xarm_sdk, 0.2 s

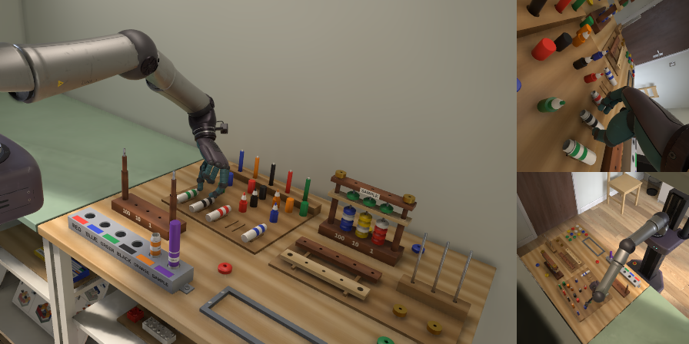R 631 1 57, -39 1 -92, -3 -100 0, 35, tips 15 22 124, 23 72 125, 6 72 125, -10 40 66, -21 39 60. Base. Camera -161 -701 616, 75 51 -42, 60 -79 11
arm.set_servo_cartesian([631.2, 0.9, 56.6, 179.9, 23.0, -1.8])
arm.set_gripper_position(311)
arm.move_thumb(14.9, 21.8, 124.3)
arm.move_index(23.2, 71.7, 125.2)
arm.move_middle(6.1, 72.1, 124.9)
arm.move_ring(-9.8, 40.3, 65.7)
arm.move_little(-21.5, 39.2, 59.5)
base.move(0.0, 0.0, 0.0)

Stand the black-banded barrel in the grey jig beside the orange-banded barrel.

arm.set_servo_cartesian([631.7, 0.3, 49.8, 179.9, 23.0, -1.4])
arm.move_thumb(15.0, 22.1, 124.3)
arm.move_index(23.1, 71.7, 125.1)
arm.move_middle(6.1, 71.6, 124.8)
arm.move_ring(-9.9, 40.3, 65.9)
arm.move_little(-21.3, 39.1, 59.8)
base.move(-0.2, 0.0, 0.0)
